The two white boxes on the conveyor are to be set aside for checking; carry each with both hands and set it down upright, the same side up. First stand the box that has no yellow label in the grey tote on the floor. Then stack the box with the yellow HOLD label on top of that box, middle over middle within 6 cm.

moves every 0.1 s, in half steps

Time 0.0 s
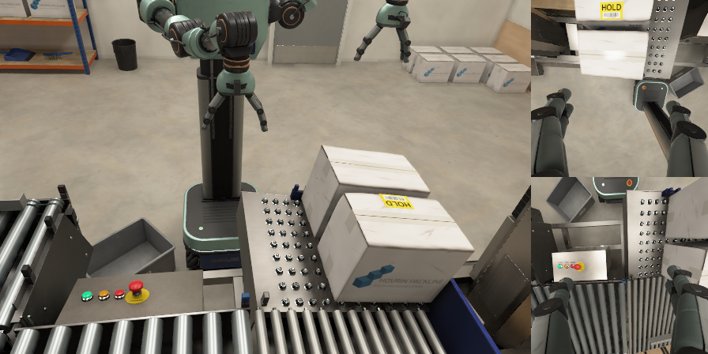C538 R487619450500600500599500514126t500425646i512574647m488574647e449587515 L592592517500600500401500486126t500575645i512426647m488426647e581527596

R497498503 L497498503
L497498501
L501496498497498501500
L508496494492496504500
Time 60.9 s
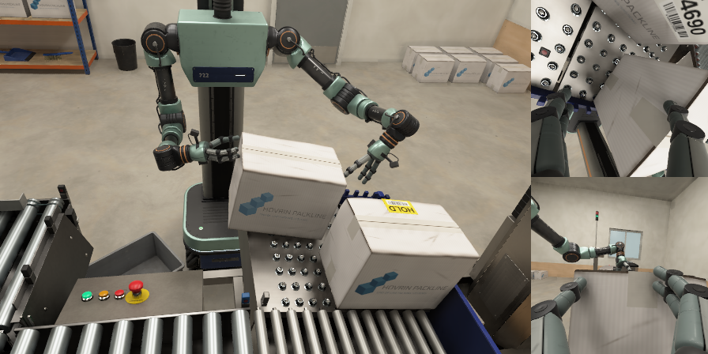C538 R484667500597477506503488401093t500445646i512555647m488555647e417692574 L589690496445581481437445445126t500572646i512426647m488426647e589657579

R516500501500500500500 L468496503t500522489
R515496498m500502501 L466492502t500522488
R515488498501498498500 L465486499494516498500
R512476495500498494500 L463474499494518500500t500524487
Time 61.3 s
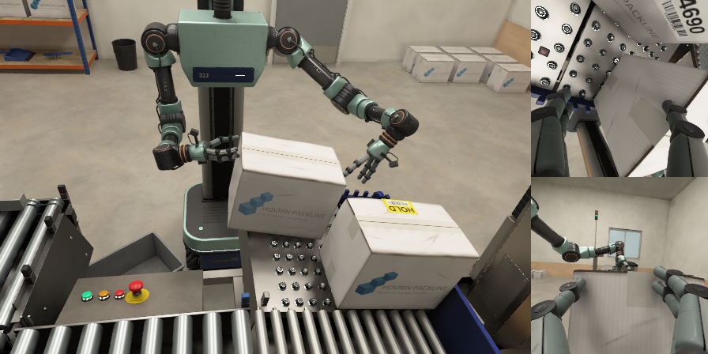C538 R484667500597477505503488401093t500444646i512555647m488554647e417692575 L589689496445581481437445445126t500569647i512426647m488426647e589657579

R510464495499500491500 L463464497493518502500
R506458495499500491500t500506501 L462458494t500529486
R504458495m500503500 L461458496491516503500t500530485
R504466495500500494500t500507501m500503500 L461464496t500531484
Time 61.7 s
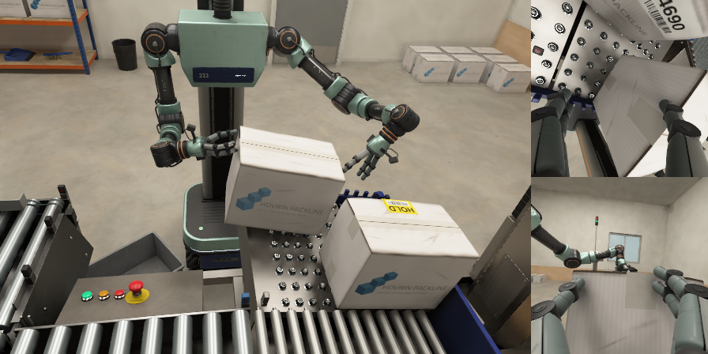C538 R482660498596473506502488401095t500442645i512555647m488554647e416692573 L586683495444580481437443447123t500566649i512426647m488426647e589656577

R508474494t500508501 L465472498t500532483
R511484497499500496500t500509501 L469480499t500533482
Lt500533481
Rt500509501 Lt500532481
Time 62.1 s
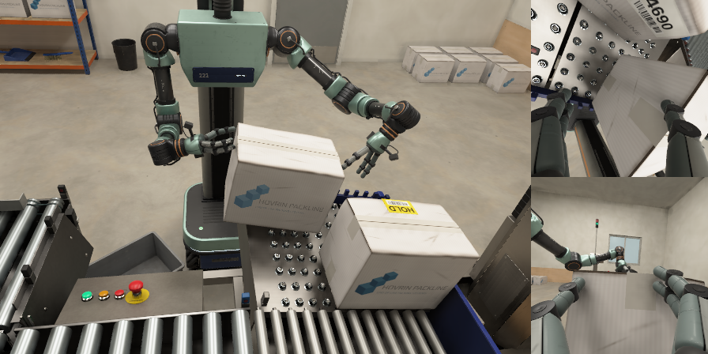C538 R481658498596472506502488401095t500443645i512555647m488555646e415692571 L586680494443580480437443447126t500569648i512426647m488426647e589655577

Rt500510501 Lt500533480
Lt500532480
L470492503
Rt500510501m500500502 Lt500530481
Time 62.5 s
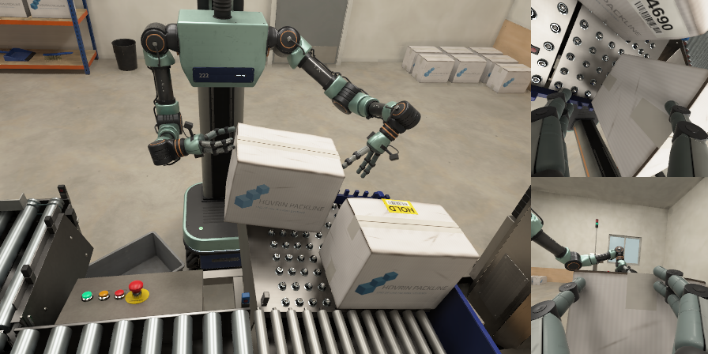C538 R481658498596472506502488401095t500444645i512555647m488556646e414692572 L586680494443580480438443447126t500574645i512426647m488426647e589655577

Rm500499502
R515488498 L466488500492518500500
R507482492t500510501m500498502 L458480495491518501500t500527484
R490474484499498496500 L441472488489518503500t500526485
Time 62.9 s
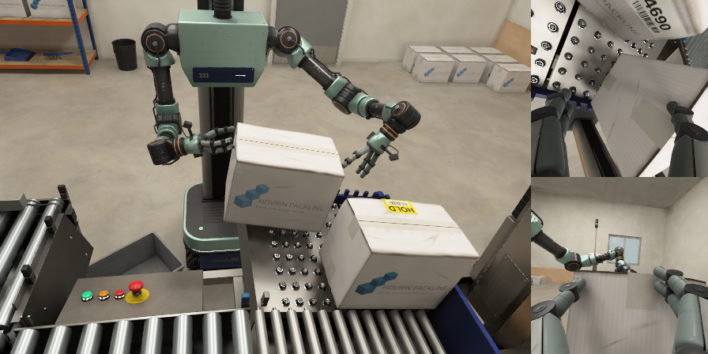C538 R480657497596472505502488401094t500444645i512555647m488557646e413692571 L585680493442579480439441447126t500576644i512426647m488426647e589655576

R469468478m500497502 L422464480487522502500t500525485
R453466477 L406462479487524502500t500524485
R446472479501496498500t500510501m500496502 L398466485487526502500
R442478484502494501500 L397474495487526502500t500523486
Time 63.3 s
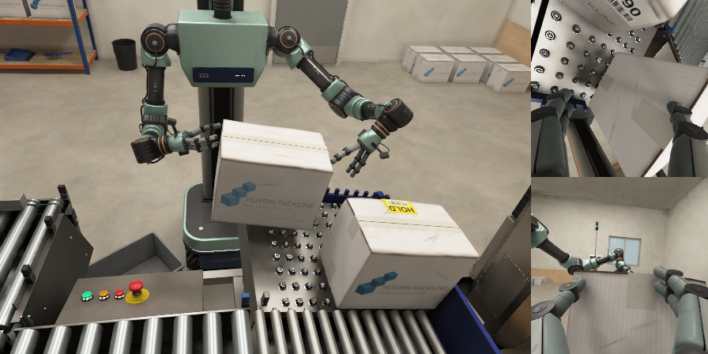C538 R467652492596471506503488401094t500444645i512555647m488557646e399691565 L573674489438576479439437452126t500576645i512426647m488426647e585658572

R441482488501492503500m500495502 L395478501487528502500
R441484494501492504500 L395482507489528503500t500523486
R439486500500492506500m500495503 L393486513489528503500
R437490506498492506500t500511502m500495503 L392488517489526503500
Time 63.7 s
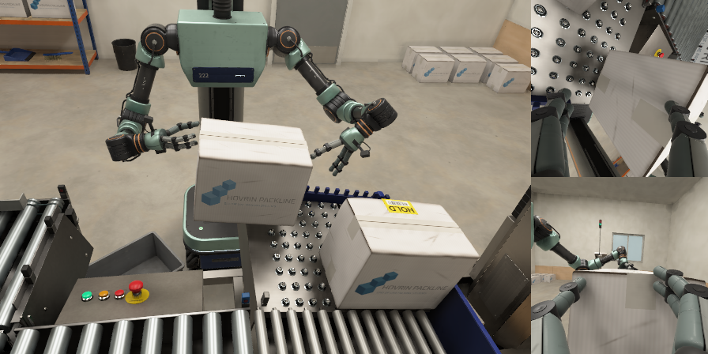C538 R451651490597476510508490401093t500445645i512555647m488555646e380685560 L557672489433572482438432461126t500573646i512426647m488426647e580663571

R440492511498492506500m500495503 L395490520489526503500
R443494514498492508500 L397494522491524501500
R444494518498492508500t500509501 L400498525493522502500t500529484
R445496521497492510500 L399502529492522504500
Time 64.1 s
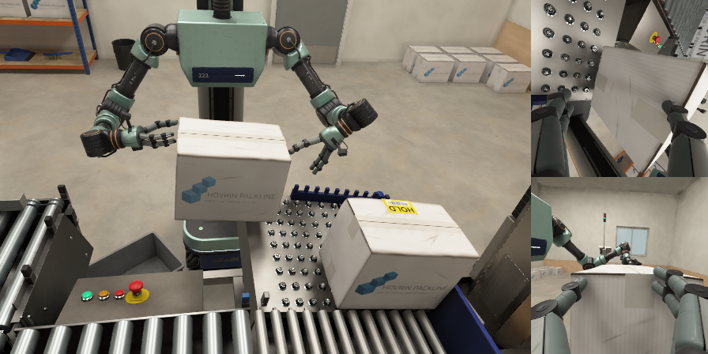C538 R434651492598483514512489401091t500446646i512555647m488553647e363676561 L540673493429569487437429469126t500570647i512426647m488426647e574670571

R449498524497490510500 L402506532494520505500
R452498527497490510500t500508500m500498501 L403510535494518505500
R457500531497490510500 L407514536495516503500t500530483
R462504534496490511500 L412516540497516503500
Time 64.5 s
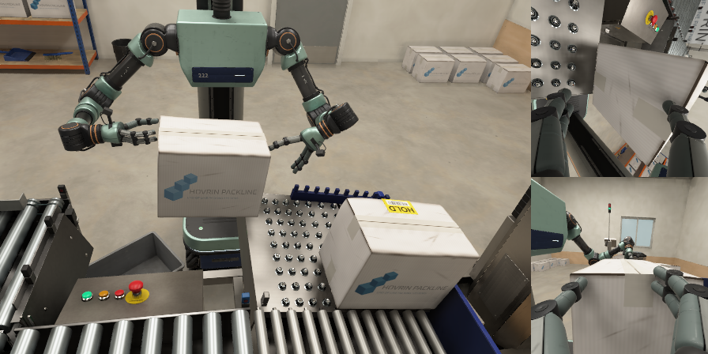C538 R419653495598493518518489402090t500446646i512555647m488553647e349665563 L525677499425566492438426475126t500571647i512426647m488426647e565677574

R463506537496490511500t500507501 L414520542499514504500t500530483
R470508537495490511500m500499502 L419526544499512502500
R474510538495488511500t500507501 L424530548501512503500
R483514541497488510500m500501502 L431532552501510503500
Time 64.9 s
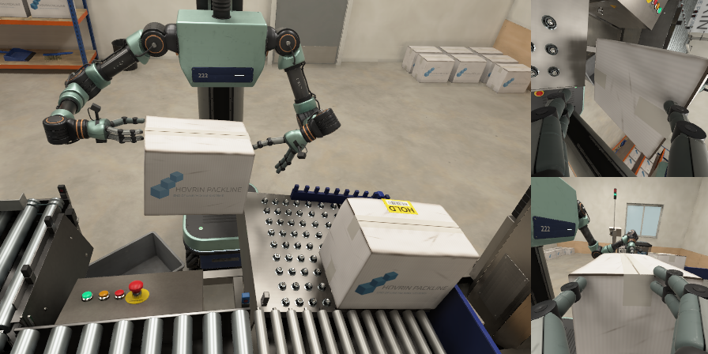C538 R407656501597504522522489403090t500446646i512555647m488551646e339652567 L512683508422562497440423476126t500573646i512426647m488426647e556684580

R489518543498486508500 L437536556503510503500
R496520545498486508500t500506501m500504502 L445538556503510503500
R503522545498486506500t500504500m500505501 L449538555503510503500
R507524546499484504500m500507501 L455538557506508502500
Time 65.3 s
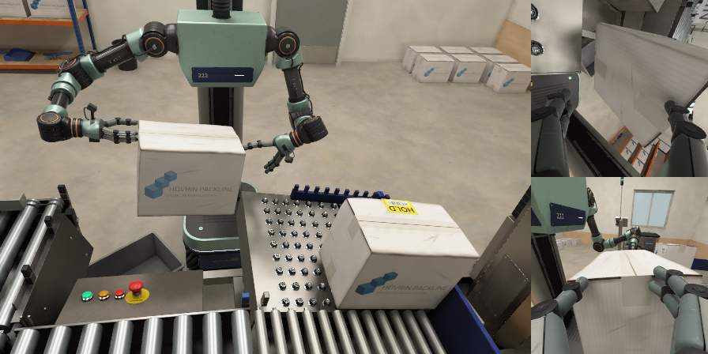C538 R400662507596513527528490405087t500447646i512555647m488549647e334644570 L504693520418558502444421474126t500573646i512426647m488426647e549689592

R510524547497484503500t500503500m500508501 L458538560508508502500
R516524549497484503500m500509502 L462540561508508502500
R519524552497484503500t500501501m500509502 L466540563507506504500
R524524551497484501500t500501501m500510501 L470538562507506504500
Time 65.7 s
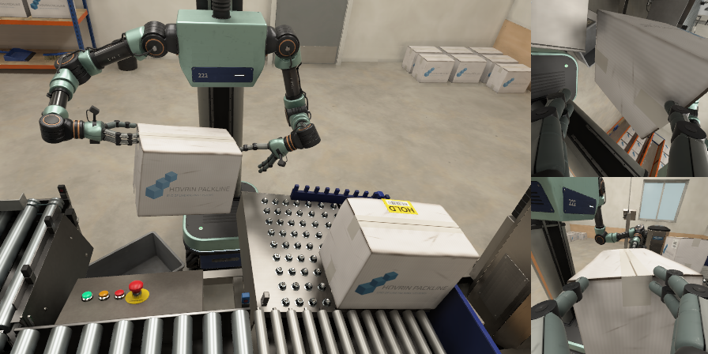C538 R398669514593519532535489407087t500448645i512555647m488550647e332639572 L499703533415553508448420470126t500573646i512426647m488426647e546690606

R527524555500484500500t500500501m500511501 L472538564508506502500
R531524556500484500500t500499500m500512500 L473536565508504502500
R535524557500484500500m500513500 L477534566508504502500
R538522554498484499500t500498500m500514500 L482530559508504502500
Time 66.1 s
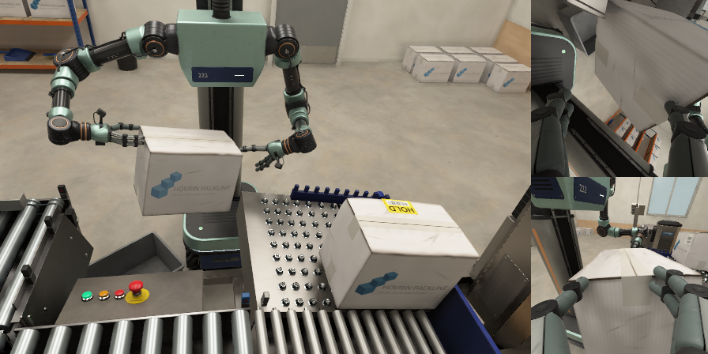C538 R399675522590522538541490409087t500448646i512555647m488550647e331638574 L498713547413547512452420464126t500573646i512426647m488426647e546688620

R537518549499486497500t500497500m500515500 L484524552508504500500
R534512544501488498500 L484516539506504500500
R531506535501490498500t500496500m500516499 L482508524
R528500530t500496500m500517499 L481500513
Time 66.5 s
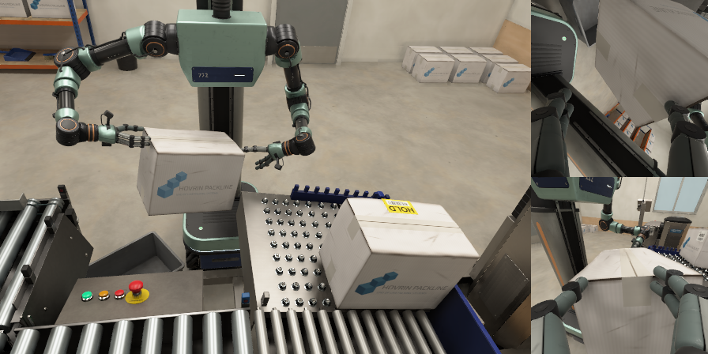C538 R401679527588524541545490411090t500446645i512555647m488552647e331638575 L498719556411544514454421459126t500573646i512426647m488426647e548685627

Rt500496500 L482494505499504496500
hold
Rt500498501
Rm500507500
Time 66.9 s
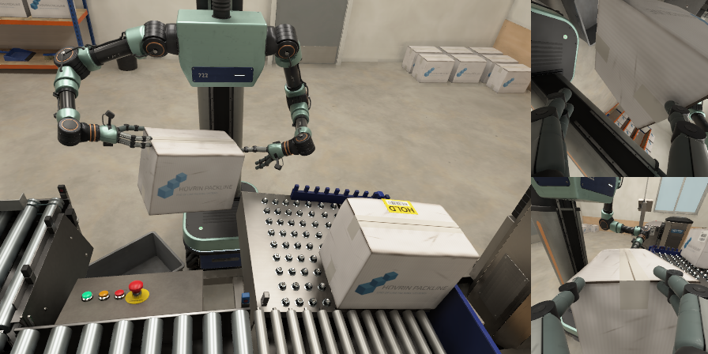C538 R402680528588524542545490411098t500442645i512555647m488561646e331637575 L498720557411544514454421459126t500573646i512426647m488426647e548685628

Rt500502501m500504501
Rt500508500i500497500m500495501
R522496517500494494500t500516500i500491500m500488502
R522496517499494491500t500524499i500485500m500481502
